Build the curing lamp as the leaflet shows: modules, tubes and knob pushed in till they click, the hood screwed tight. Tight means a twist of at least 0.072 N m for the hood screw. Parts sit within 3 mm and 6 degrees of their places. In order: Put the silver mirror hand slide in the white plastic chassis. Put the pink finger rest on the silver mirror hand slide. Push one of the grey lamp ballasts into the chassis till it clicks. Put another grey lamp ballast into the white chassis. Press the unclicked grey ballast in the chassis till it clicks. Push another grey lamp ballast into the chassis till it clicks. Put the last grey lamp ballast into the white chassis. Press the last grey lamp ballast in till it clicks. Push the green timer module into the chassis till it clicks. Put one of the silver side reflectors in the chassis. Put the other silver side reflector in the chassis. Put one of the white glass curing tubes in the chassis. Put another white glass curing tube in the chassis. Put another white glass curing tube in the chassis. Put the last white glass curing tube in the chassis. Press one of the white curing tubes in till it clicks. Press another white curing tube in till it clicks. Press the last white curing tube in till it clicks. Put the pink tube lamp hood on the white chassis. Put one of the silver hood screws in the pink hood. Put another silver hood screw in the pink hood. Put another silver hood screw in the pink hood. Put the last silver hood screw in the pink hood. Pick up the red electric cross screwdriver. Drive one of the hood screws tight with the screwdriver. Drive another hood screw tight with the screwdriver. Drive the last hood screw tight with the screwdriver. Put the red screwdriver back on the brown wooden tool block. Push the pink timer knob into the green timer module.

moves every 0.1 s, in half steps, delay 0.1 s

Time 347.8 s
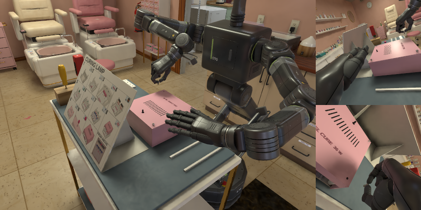C532 R505612478477595522421495439000t518535606i519555608m506545564r490542557l478541552e485551542 L533609378481585549580542457030t555396574i527356597m504346602r482355598l460378585e617585392

R515522483
R504512498
hold
hold
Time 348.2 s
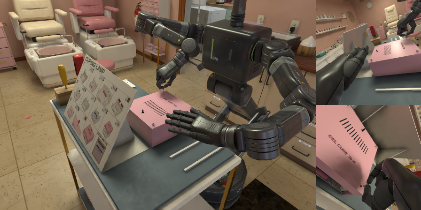C532 R509615472477595522421495439000t518535606i519555608m506545564r490542557l478541552e487552534 L533609378481585549580542457030t555396574i527356597m504346602r482355598l460378585e617585392

hold
hold
hold
hold
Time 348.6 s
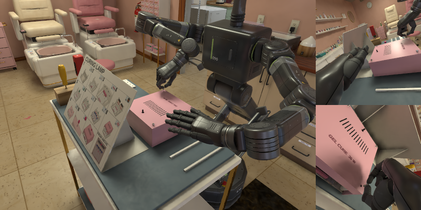C532 R509615472477595522421495439000t518535606i519555608m506545564r490542557l478541552e487552534 L533609378481585549580542457030t555396574i527356597m504346602r482355598l460378585e617585392

R500498504
hold
R500498504
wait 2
R502500500497500494500
R502502500493500489500
R500502502495502492500
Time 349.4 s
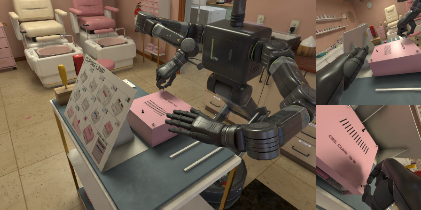C532 R510615472480596520421496439000t518535606i519555608m506545564r490542557l478541552e487553534 L533609378481585549580542457030t555396574i527356597m504346602r482355598l460378585e617585392

R500502502
R502504502500500498500
R502506502
R500504502
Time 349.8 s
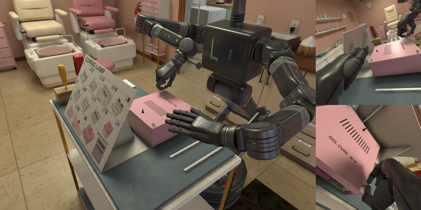C532 R510617472483597519421498439000t518535606i519555608m506545564r490542557l478541552e486555536 L533609378481585549580542457030t555396574i527356597m504346602r482355598l460378585e617585392

R500502502
R500502502
R500504504
R500504504
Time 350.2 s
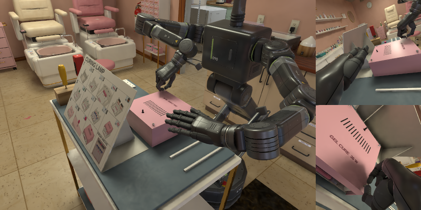C532 R510617472483597519421498439000t518535606i519555608m506545564r490542557l478541552e486555536 L533609378481585549580542457030t555396574i527356597m504346602r482355598l460378585e617585392

hold
R500500502
hold
hold
hold
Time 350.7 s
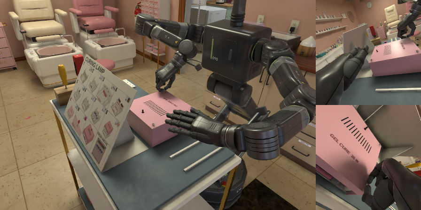C532 R509618472483597519421498439000t518535606i519555608m506545564r490542557l478541552e485556536 L533609378481585549580542457030t555396574i527356597m504346602r482355598l460378585e617585392

Rt500502499i500498499
Rt500500499i500499500
Rt500499500i500501500
Rt500498500i500502500
Rt500497500i500503500
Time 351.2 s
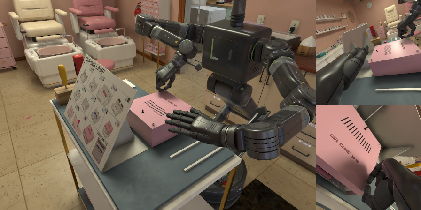C532 R509618472483597519421498439000t518535606i519555608m506545564r490542557l478541552e485556536 L533609378481585549580542457030t555396574i527356597m504346602r482355598l460378585e617585392

Rt500496500i499507500m500500502r500500503l500500502
Rt500498501m500499507r500500504l500500503
Rm500498508r500499503l501498505
Rm500499506r500500502l501498504
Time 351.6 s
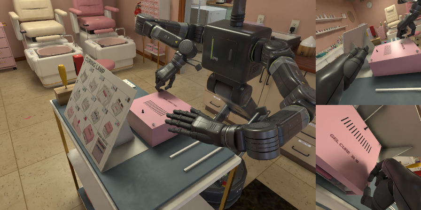C532 R509618472483597519421498439007t518531606i518562608m506544569r490542561l478541554e485555536 L533609378481585549580542457030t555396574i527356597m504346602r482355598l460378585e617585392

Rr500500502
R502496502m500500502r500500502l500499502
R502492502r500500502l500500502
R496476506r500500502
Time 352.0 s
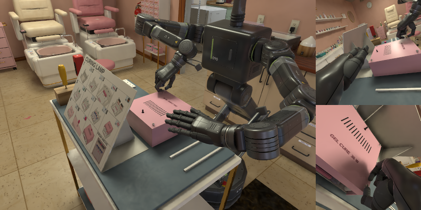C532 R509618472483597519421498439007t518531607i518563608m507543573r490541563l479539558e486555536 L533609378481585549580542457030t555396574i527356597m504346602r482355598l460378585e617585392

R485452509498500500500r500500502
R461442515496500498500
R426450524496500496500r500499501e485482581
R401462530494500496500e484494599
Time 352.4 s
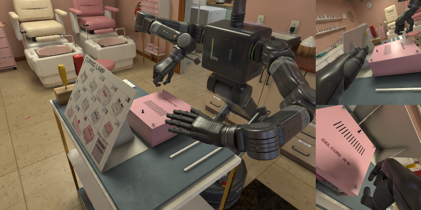C532 R506610473483597518421497439007t518531607i518563608m507543574r490541565l478539559e485552541 L533609378481585549580543457030t555396574i527356597m504346602r482355598l460378585e617585392

R393464533494500496500e487502601
R393464533494500496500e494506590
R395464531494502496500e497508582
R397466531492502495500e502510568
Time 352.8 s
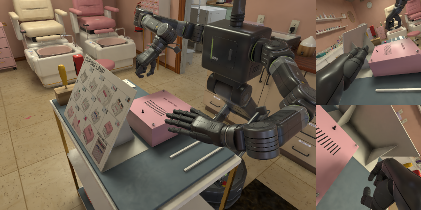C532 R485603479487598515420499439007t518531607i518563608m507543574r490540566l478539559e482552561 L533608378481585549580542457030t555396574i527356597m504346602r482355598l460378585e617585392

R393464533492500495500e505508565
R395464533494500496500
R395462531494500498500
R395464531492500497500
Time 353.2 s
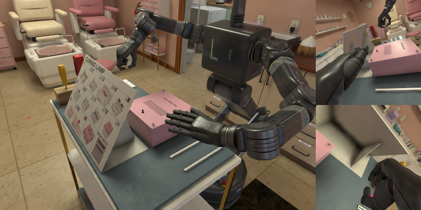C532 R463596485491599511420499440007t518531607i518563608m507543574r490540566l478539559e483553574 L533608378481585549580542457030t555396574i527356597m504346602r482355598l460378585e617585392

R395466531492500495500
R395466533492502495500
R395466533494502496500e500496496
R397464531494500498500e499494488
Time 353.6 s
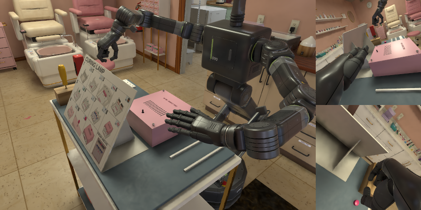C532 R441589491495600506420499440007t518531607i518563608m507543574r490540566l478539559e483555578 L533608378481585549580542457030t555396574i527356597m504346602r482355598l460378585e617585392

R397462529494500498500e496494474
R399466530494500498500e495496463
R401466530494500498500
R413470527494500498500
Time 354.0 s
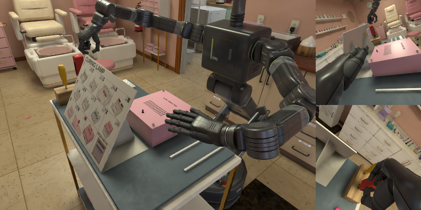C532 R419582497498600502420500440007t518531607i518563608m507543574r490540566l478539559e483554573 L533608378481585549580542457030t555396574i527356597m504346602r482355598l460378585e617585392

R432476520496502498500
R457484512498502500500
hold
R498496502
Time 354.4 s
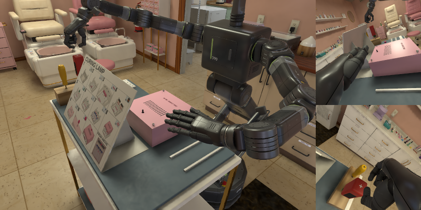C532 R404578501501600499419500441007t518531607i518563608m507543574r490540566l478539559e482552562 L533609378481585549580542457030t555396574i527356597m504346602r482355598l460378585e617585392

R502496502
hold
hold
hold
R504498500
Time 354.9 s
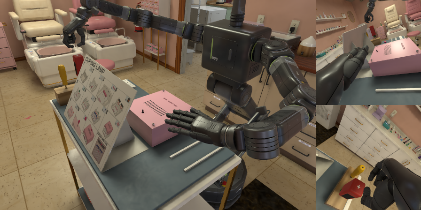C532 R404577501500600499419499441007t518531607i518563608m507543574r490540566l478539559e482552562 L533608378481585549580542457030t555396574i527356597m504346602r482355598l460378585e617585392

R506498501
hold
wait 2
Rt500500501i500501502m500500501
R502498500t500493509i499509511m499501512r500499505l501499501
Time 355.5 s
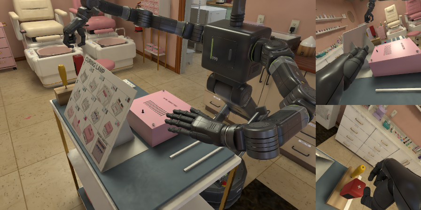C532 R404577501500600499419499441007t518531607i518563608m507543574r490540566l478539559e482552562 L533608378481585549580542457030t555396574i527356597m504346602r482355598l460378585e617585392

Rt501481517i498525517m498510532r499501525l502497513
Rt499466515i501534513m498538546r498527550l499509538
Rt498467506i501529503m498559535r497557548l493541546
Rt497478499i505516498m499550515r499557526l492564526
